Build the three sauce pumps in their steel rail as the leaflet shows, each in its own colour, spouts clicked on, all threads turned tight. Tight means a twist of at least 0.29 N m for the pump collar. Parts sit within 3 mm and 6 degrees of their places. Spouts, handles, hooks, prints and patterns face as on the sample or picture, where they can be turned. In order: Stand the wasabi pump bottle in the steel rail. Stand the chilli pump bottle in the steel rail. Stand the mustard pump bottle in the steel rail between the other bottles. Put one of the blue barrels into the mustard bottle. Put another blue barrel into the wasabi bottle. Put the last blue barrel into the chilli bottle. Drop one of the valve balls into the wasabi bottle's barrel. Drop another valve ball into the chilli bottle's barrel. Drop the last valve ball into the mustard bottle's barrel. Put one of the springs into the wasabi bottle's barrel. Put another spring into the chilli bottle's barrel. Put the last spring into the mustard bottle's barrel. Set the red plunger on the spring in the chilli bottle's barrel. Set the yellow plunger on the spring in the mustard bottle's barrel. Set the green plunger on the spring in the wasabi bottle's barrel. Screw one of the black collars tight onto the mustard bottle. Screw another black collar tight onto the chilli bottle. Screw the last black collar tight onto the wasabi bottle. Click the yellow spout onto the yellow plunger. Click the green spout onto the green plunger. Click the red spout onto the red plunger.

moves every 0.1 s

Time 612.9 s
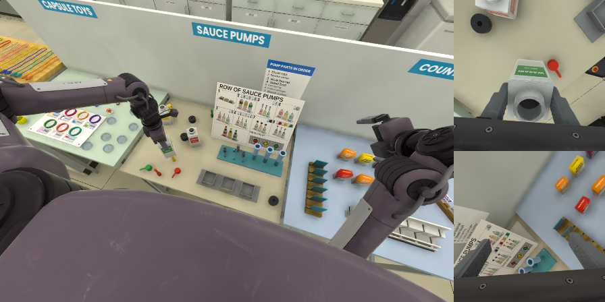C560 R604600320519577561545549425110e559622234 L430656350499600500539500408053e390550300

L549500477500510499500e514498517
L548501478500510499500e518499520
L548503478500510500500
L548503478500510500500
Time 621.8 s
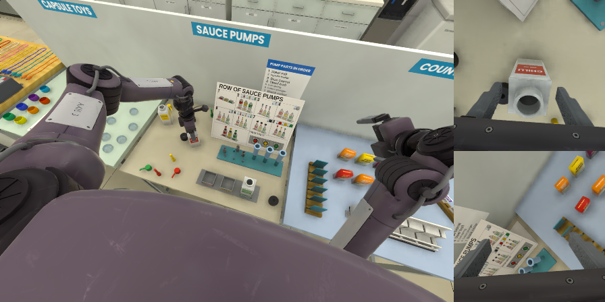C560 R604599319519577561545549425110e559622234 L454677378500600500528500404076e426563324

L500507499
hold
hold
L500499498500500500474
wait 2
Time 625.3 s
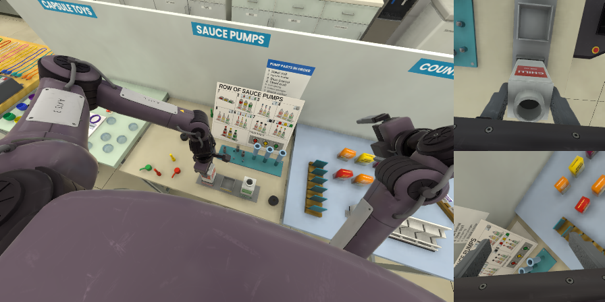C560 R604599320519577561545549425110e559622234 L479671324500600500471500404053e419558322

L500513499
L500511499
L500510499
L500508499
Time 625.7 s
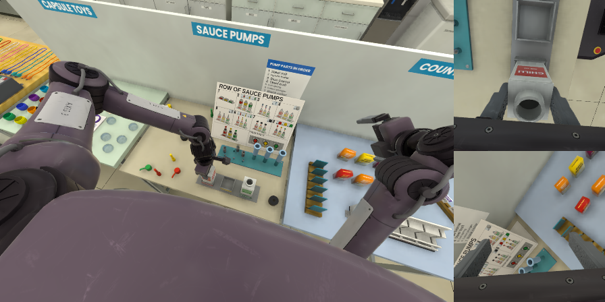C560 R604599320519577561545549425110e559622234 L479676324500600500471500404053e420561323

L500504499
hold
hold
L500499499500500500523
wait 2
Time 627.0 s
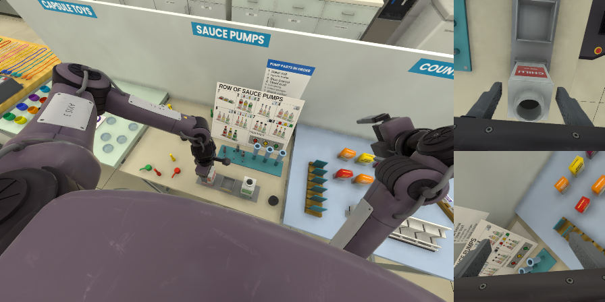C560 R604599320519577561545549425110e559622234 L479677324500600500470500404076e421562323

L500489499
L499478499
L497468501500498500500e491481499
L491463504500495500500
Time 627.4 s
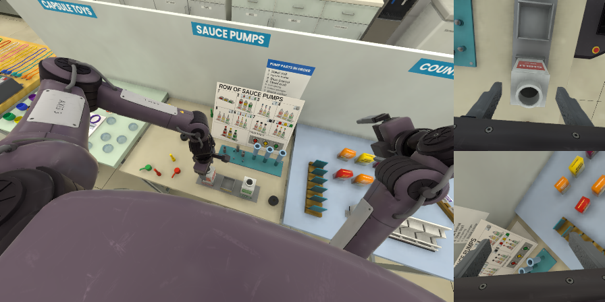C560 R604599320519577561545549425110e559622234 L479671324500600500471500404076e418557322

L478472512500491500500
L465486520500488500500
L458495524500486500500
L457499524500486500500
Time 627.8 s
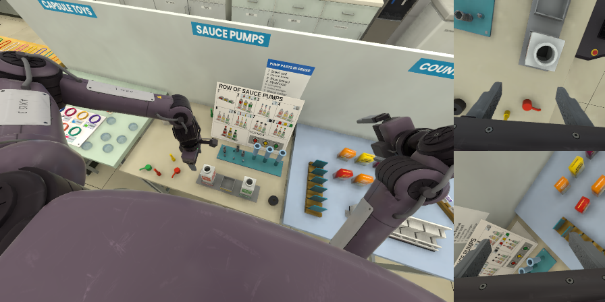C560 R604599320519577562545549425110e559622234 L465661332500600500489500401076e404552315

L458500524500486500500e480496484
L459500524500486500500e484496486
L460500524500486500500e486498487
L460501524500486500500
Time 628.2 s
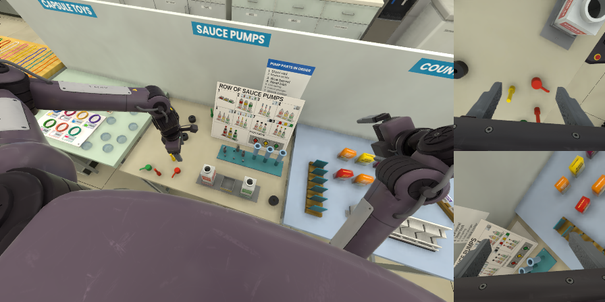C560 R604599320519577561545549425110e560622234 L448661342500600500508500400076e396550307

L461502523501487501500
L464505520500488501500
L474507514500490500500
L485509508501493500500
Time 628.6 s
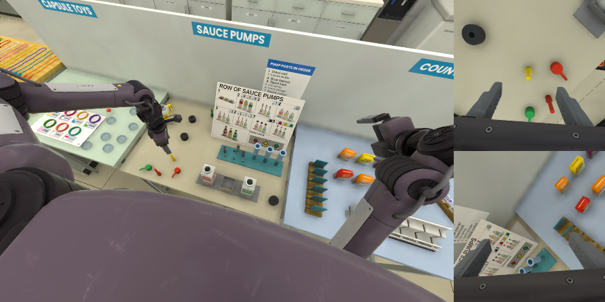C560 R604599320519577561546549425110e560622234 L431664352500600500528499404076e393551304

L494505503
hold
hold
hold
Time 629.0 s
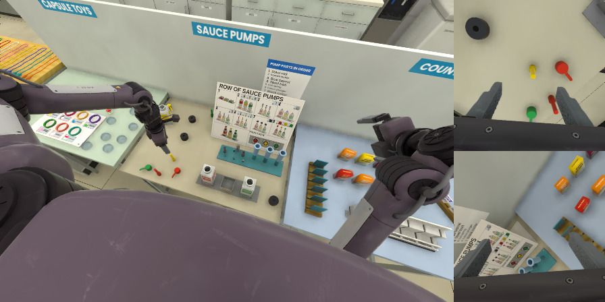C560 R604599320519577561545549425110e560622234 L429665353500600500531500405076e393552304

B501501499
B506507495
B515517486
B525527476
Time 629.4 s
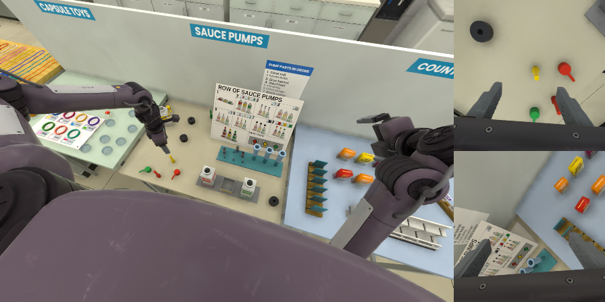C560 R604599321519576562545549426110e559623237 L428664354500600501531501405076e392552306

L498503504499500500500 B532535469
B536540466
B537540465
B534536468
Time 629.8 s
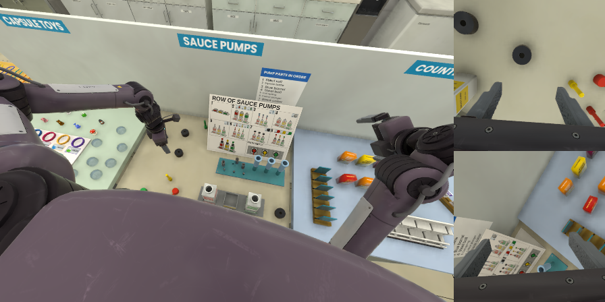C560 R604599320519577561546548425110e561622234 L429666353500600500531500405076e395552304

B526528475
B516518484
B506507493
hold
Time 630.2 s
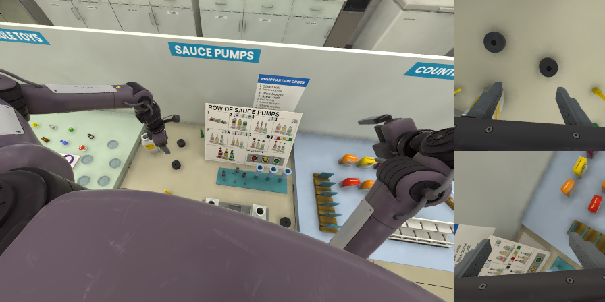C561 R605599318519577561545548425110e560622232 L430666351500600500531500405076e394551301

hold
hold
hold
hold
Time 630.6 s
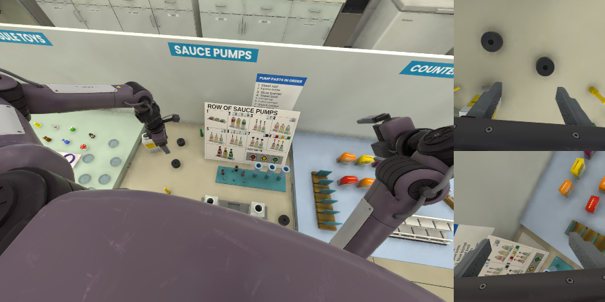C560 R604599320519577562545549425110e559622235 L429665353500600500531500405076e393552305

hold
hold
hold
hold
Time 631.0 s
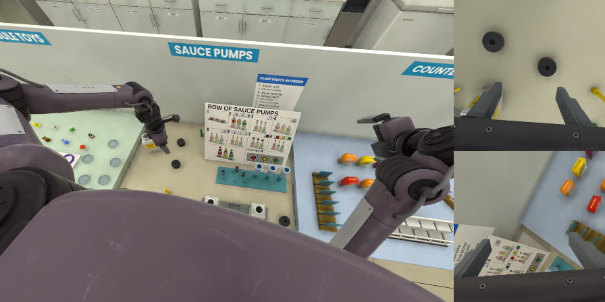C560 R604599320519577561546549425110e560622234 L429665353500600500531500405076e393552304

L490498504
L477497512
L465496518
L458494522500501500500
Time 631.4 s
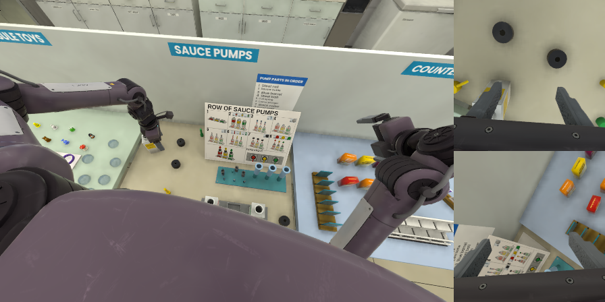C560 R604599320519577561545549425110e560622234 L419664358500600500531500405076e392552303

L455495523
L457497522
L467502516
L480505510
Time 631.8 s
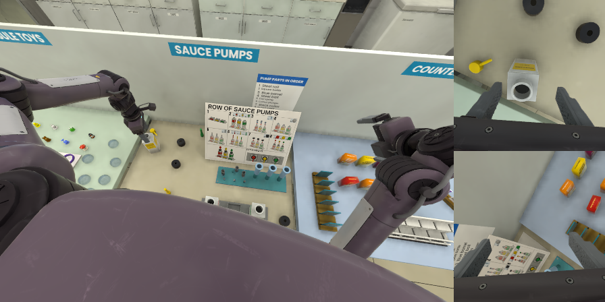C560 R604599320519577561546549425110e560622234 L401664367500600500530500405076e395553305

L491504504
hold
hold
hold
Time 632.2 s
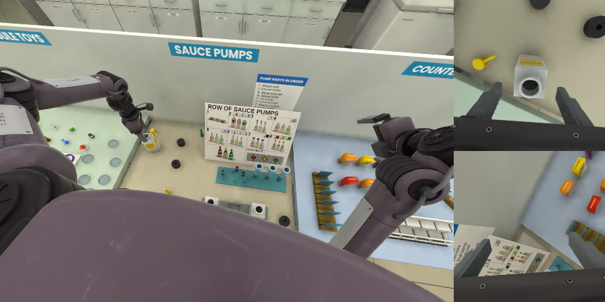C560 R604599320519577561545549425110e560622234 L399665368500600500530500405076e395554306

hold
hold
L501506498
L501514498
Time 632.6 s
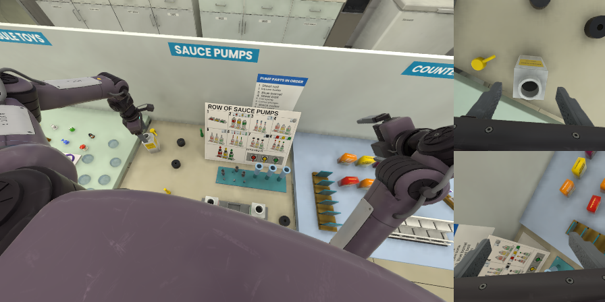C560 R604599320519577561545549425110e560622234 L399668368500600500530500405076e396554306

L501520498
L500522498
L500520498
L501515498
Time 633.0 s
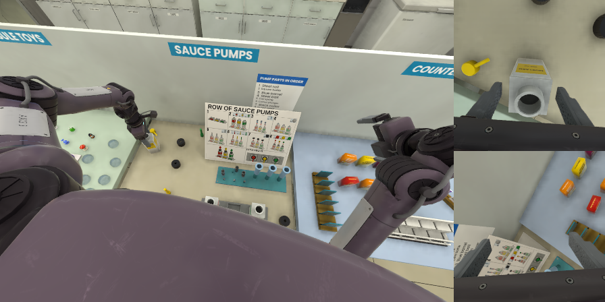C560 R604599320519577561545549425110e560622234 L399676368500600500530500405076e399559309

L501507498
hold
hold
L501498499500500500474
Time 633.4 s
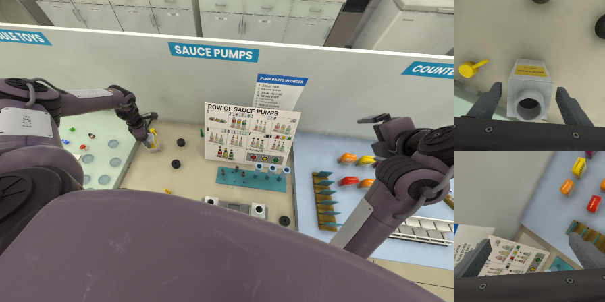C560 R604599320519577561545549425110e560622234 L399678368500600500530500405076e400560309

hold
hold
hold
L500499498
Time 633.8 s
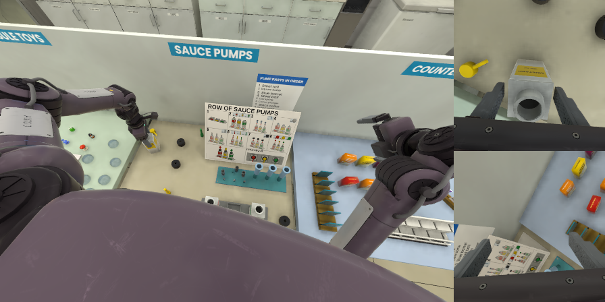C560 R604599320519577561545549425110e560622234 L399678368500600500530500405062e400560309

hold
hold
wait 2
L501499499501500500496
hold
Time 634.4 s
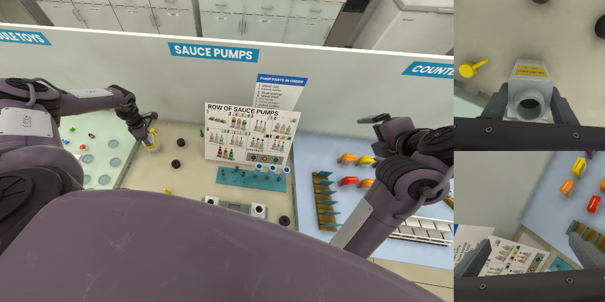C560 R604599320519577561545549425110e560622234 L399678368500600500530500405053e400560309

hold
L500499499500500500500
hold
hold
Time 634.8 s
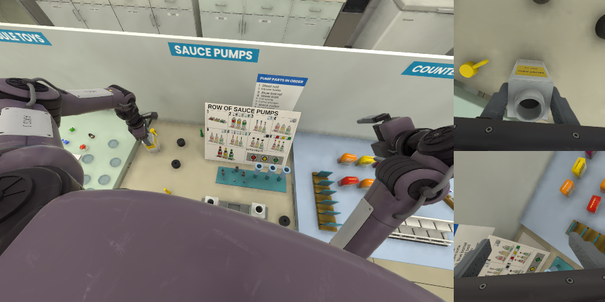C560 R604599320519577561545549425110e560622234 L399678368500600500530500405053e400561309

L502488498500501500500
L505477496500502500500
L517472490500504500500
L530471483500506500500e487483489
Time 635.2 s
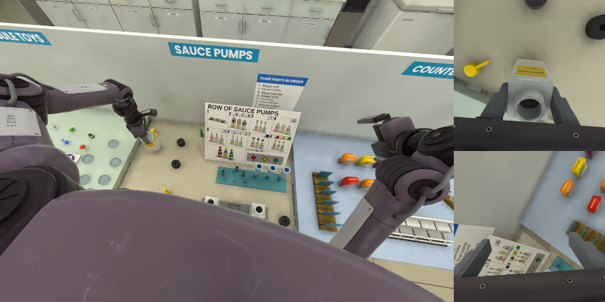C560 R604599320519577561545549425110e560622234 L400672367500600500528500404053e396556306

L538473479500508500500e489485489
L541477477500508500500e492490492
L541481478500507500500e496492496
L538486479500507500500
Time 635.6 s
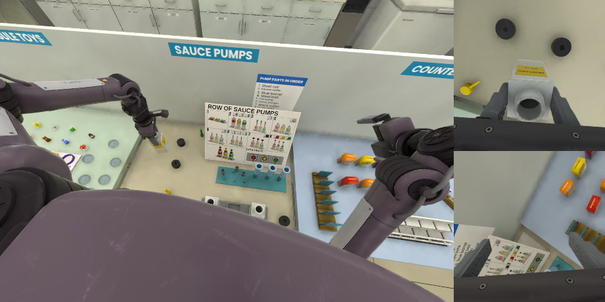C560 R604599320519577561545549425110e560622234 L417662359500600501517501401053e391551302

L529494483499506500500
L520500489499504500500
L511501494
hold
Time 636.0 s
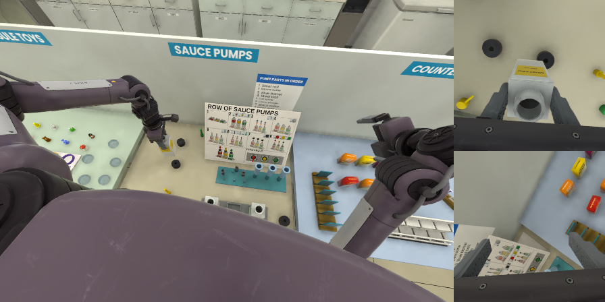C560 R604599320519577561545549425110e560622234 L429660353499600500509500400053e392550302

hold
hold
B498498498
B491491494
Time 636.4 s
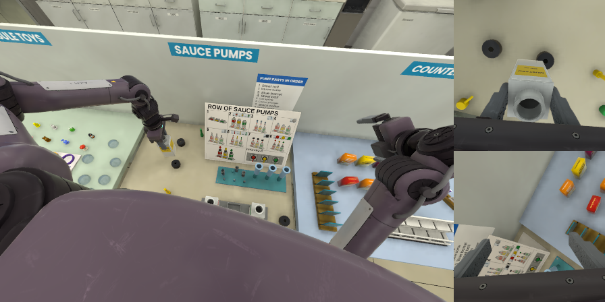C560 R604599320519577561546549425110e560622234 L429660353500600500509500400053e392550302

B481481487
L503496495501501500500 B472471481
B465464476
B460460473
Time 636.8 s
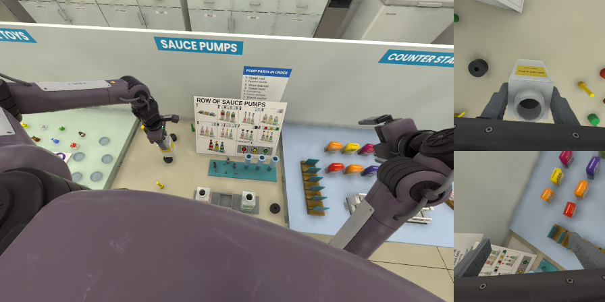C561 R605599318519577561545549425110e560622233 L430660351500600500508500400053e392550300

B458458471
B459459472
B462462474
B468468478
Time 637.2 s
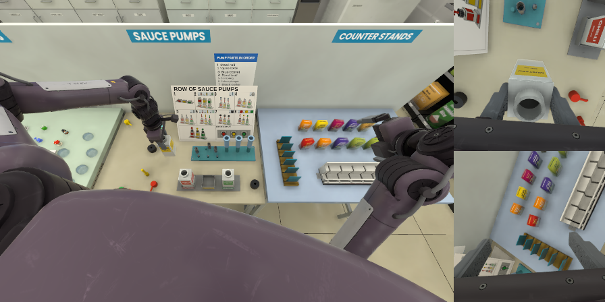C560 R604599320519577562545549425110e559622235 L428660353500600500508500400053e391551303

B476475483
B485485489
B494494496
hold
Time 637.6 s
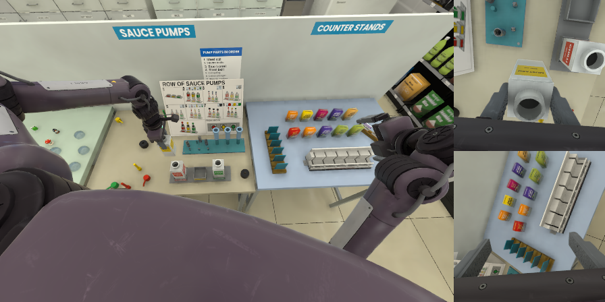C560 R604600321518576562545549426110e558622237 L428659354499600500508501400053e391551304

hold
hold
hold
hold
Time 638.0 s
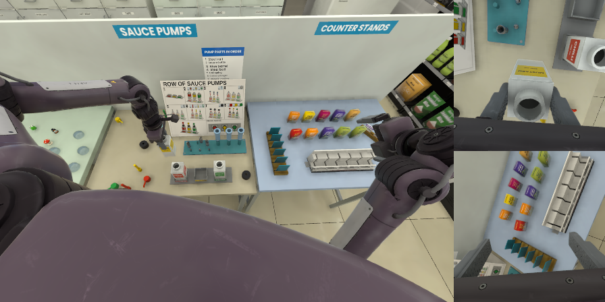C561 R604599319519577561546548425110e560622233 L429660352500600500508500400053e392550301

hold
hold
hold
hold
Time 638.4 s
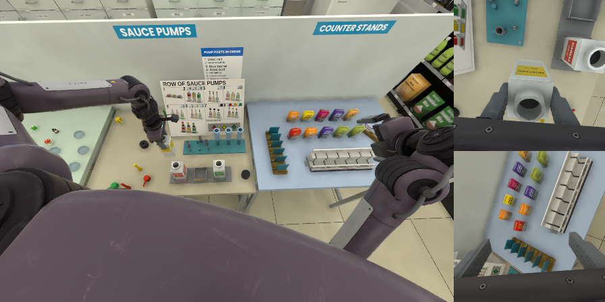C560 R604599320519577561545549425110e560622234 L429660353500600500508500400053e392551302

L511499499
L524499499
L536500499
L544501499500501500500
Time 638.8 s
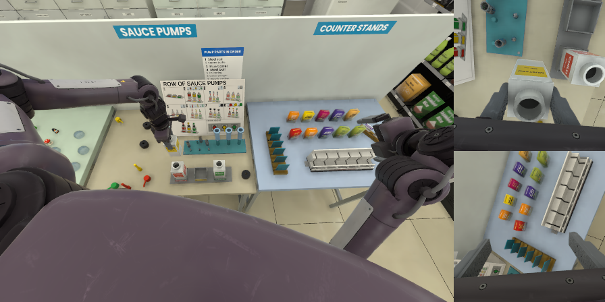C560 R604599320519577561545549425110e560622234 L438660353500600500508500400053e396551307

L548502494
L547502486500501500500e523502519
L539502473
L530502464
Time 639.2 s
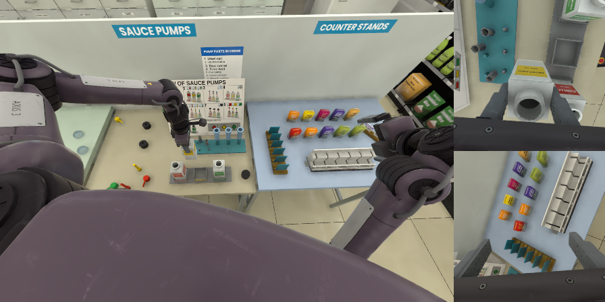C560 R604599320519577561545549425110e560622234 L457661347500600500507500400053e404552314

L523504458500501499500
L518506459
L512509469
L507510481
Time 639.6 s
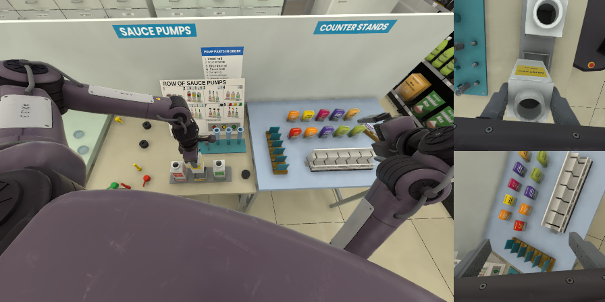C560 R604599320519577562545549425110e560622235 L466664332500600500506500400053e405555315

L503506491
L502501497
hold
hold
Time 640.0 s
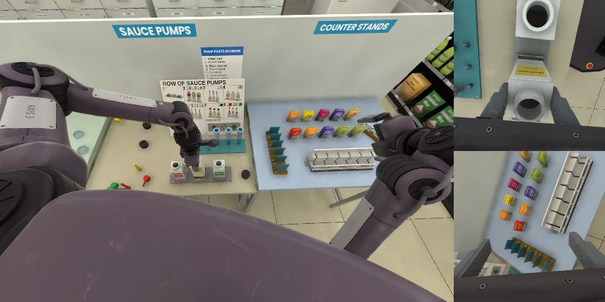C560 R604599320519577561545549425110e560622235 L467666329500600500506500400053e406556315

L501504498
L503509498
L502512499
L501512500e509505504
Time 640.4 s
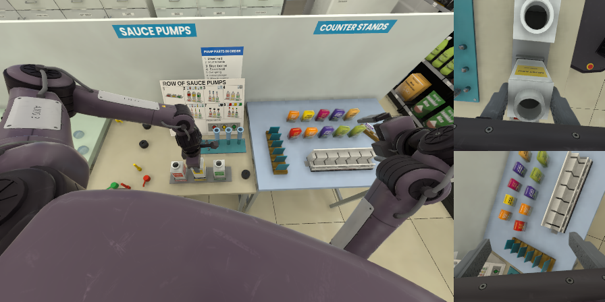C560 R604599320519577561545549425110e560622235 L468670329500600500506500400053e408558316

L500512499e509504504
L500512499501500500500
L500510498
L500508499
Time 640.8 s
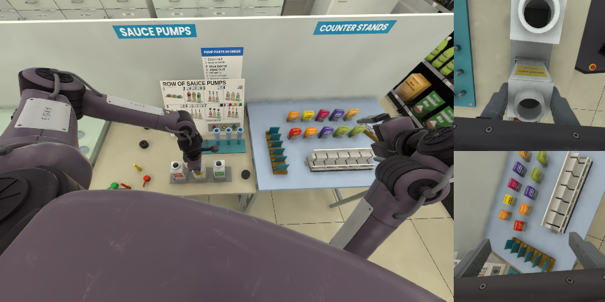C560 R604599320519577561545549425110e560622234 L468676329500600500506500400053e410561317

L500504499
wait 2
L500500499500500500523
L500499499
hold
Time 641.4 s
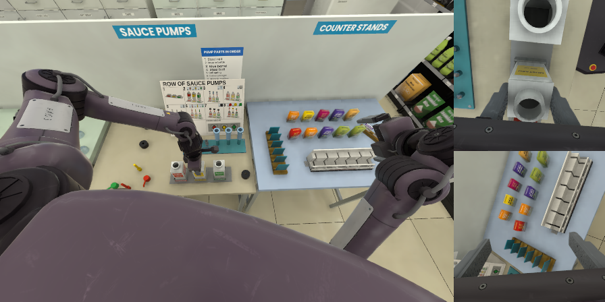C560 R604599320519577561545549425110e560622234 L467677329500600500506500400053e410561317

hold
hold
hold
hold
hold
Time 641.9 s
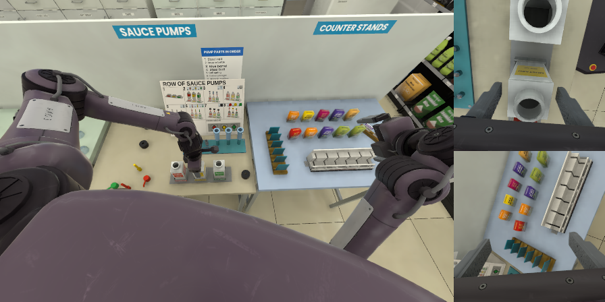C560 R604599320519577561545549425110e560622234 L467677329500600500506500400076e410561317

L501489499
L501477499500501500474
L503467502500502500500
L507463507500504501500
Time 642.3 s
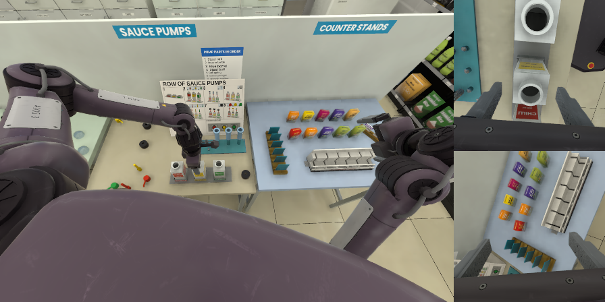C560 R604599320519577561545549425110e560622234 L468668330500600500504500400076e408557316

L516471521500509501500
L525484532500512500500e528490517
L530492538500513500500
L530495539500514500500
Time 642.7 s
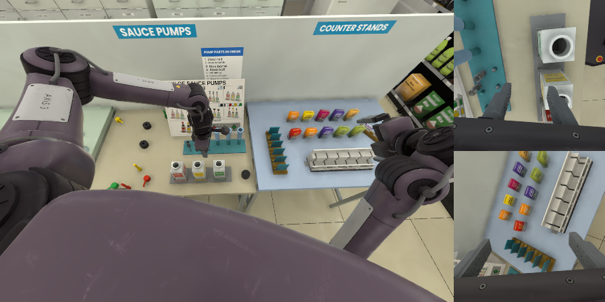C560 R604599320519577561545549425110e560622234 L477660343500600500488500401050e417553322

L530496538500514500500
L529496538500514500500
L529497538501513500500
L529498537501513500500e547501508
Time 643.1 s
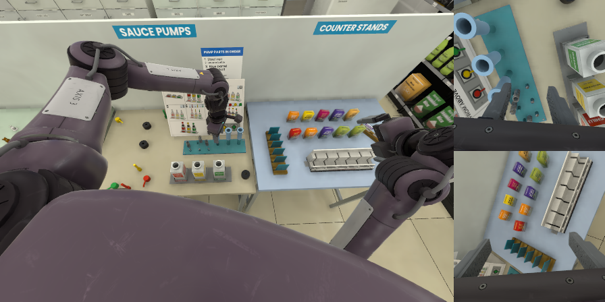C560 R604599319519577561545549425110e559622234 L492659363500600500465500406050e434553328

L527500536500513500500e551500505
L525501534501512500500e549505501
L519505525501509500500
L511508514501506500500
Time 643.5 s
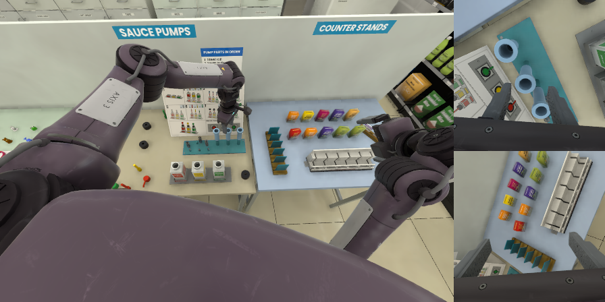C560 R604600319519577561545549425110e559622234 L501661376499600499450499413050e454555329

L504505506
L499500501501501499500
hold
hold
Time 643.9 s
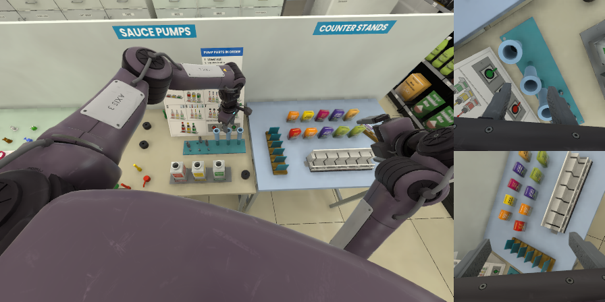C560 R604600319519577561545549425110e559622234 L502662377500600500448500414050e456557329

hold
hold
L500500498
L499500498
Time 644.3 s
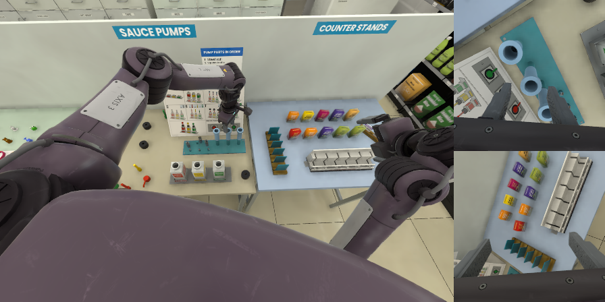C560 R604600319519577561545549425110e559622234 L502662377500600500448500414050e456557328

hold
hold
hold
L498506498
L497512497
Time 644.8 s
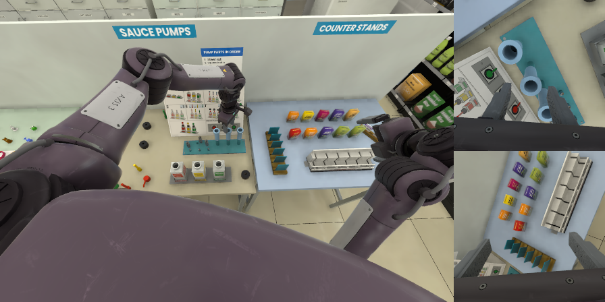C560 R604600319519577561545549425110e559622234 L502662377500600500448500414050e456558328

L498513497
L499511499
hold
L499501498
